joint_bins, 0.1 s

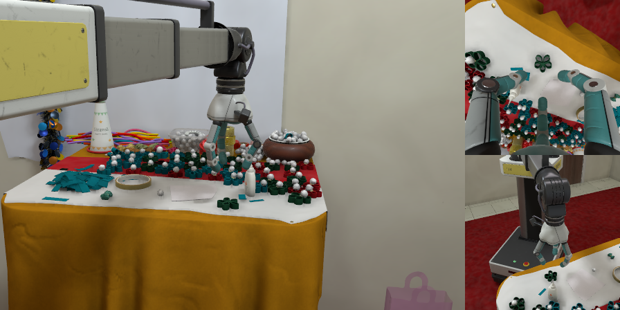R joints -31 168 201 0 -90 -98, 745 415 870, 0 0 -100, -63 78 0, 58, tips 0 -37 147, 32 19 147, -32 19 147. Torso joints 632. Camera 112 -353 1142, 62 74 -25, 77 -64 2

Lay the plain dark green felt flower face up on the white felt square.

128 128 128 128 128 128 105 128 128 128 128 128 128 128 128 128 123
